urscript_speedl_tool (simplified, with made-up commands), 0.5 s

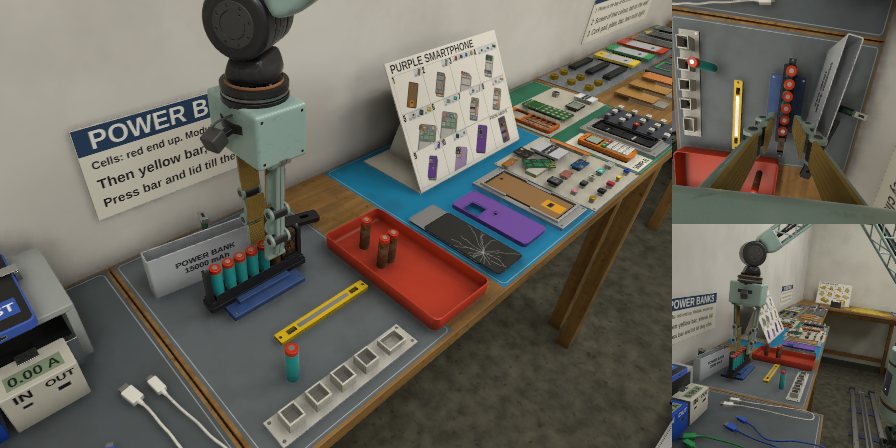R -101 501 608, -1 100 0, -66 0 75, 35. Camera 597, 2 61 79, 100 -3 0

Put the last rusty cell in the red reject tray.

speedl(in_tool([-0.027, 0.000, -0.001, 0.00, 0.00, 0.00]), a=5)
rq_move(204)
